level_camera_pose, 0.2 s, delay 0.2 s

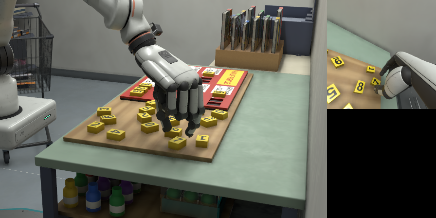R 43 395 1026, 3 100 -2, 83 -4 -56, 21, tips 21 36 177, 22 96 178, 9 61 105, -14 57 94, -30 55 84. Base. Camera 1319, 1 33 95, 100 -2 0
R511599507503600498583496444021t500500500i500500500m500500500r500500500l500500500 B500500500

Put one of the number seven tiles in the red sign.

R511600507503600498583496444021i500499500l500501500
